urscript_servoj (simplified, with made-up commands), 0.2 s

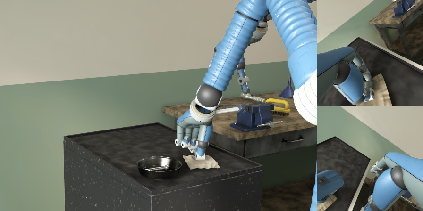R joints 138 7 59 99 97 60 -93, 654 67 268, 0 0 -100, 100 0 0, 154, tips 26 -17 196, 37 167 199, 7 168 200, -22 168 194. L joints 136 -17 -8 120 143 -33 -143, 658 199 4, 6 -2 -100, -96 26 -6, 0, tips 29 -64 177, 33 -86 179, 11 -70 120, -18 -64 107. Torso joints 328. Camera -812 1315 618, 82 -53 -22, -54 -84 2
right: servoj([2.4015, 0.1259, 1.0358, 1.7241, 1.6883, 1.0437, -1.6250])
right: rq_move(0)
right: set_thumb([0.026, -0.017, 0.196])
right: set_index([0.037, 0.167, 0.199])
right: set_middle([0.007, 0.168, 0.200])
right: set_ring([-0.022, 0.168, 0.194])
left: servoj([2.3689, -0.2902, -0.1391, 2.0961, 2.4980, -0.5737, -2.4942])
left: rq_move(255)
left: set_thumb([0.029, -0.064, 0.177])
left: set_index([0.033, -0.086, 0.179])
left: set_middle([0.011, -0.070, 0.120])
left: set_ring([-0.018, -0.064, 0.107])
set_torso([0.328])

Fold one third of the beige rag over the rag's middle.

right: servoj([2.4010, 0.1257, 1.0352, 1.7250, 1.6871, 1.0428, -1.6236])
left: servoj([2.3441, -0.3331, -0.1727, 2.1643, 2.6285, -0.7530, -2.5829])
left: set_thumb([0.030, -0.069, 0.174])
left: set_index([0.034, -0.081, 0.177])
left: set_middle([0.011, -0.069, 0.116])
left: set_ring([-0.018, -0.064, 0.103])
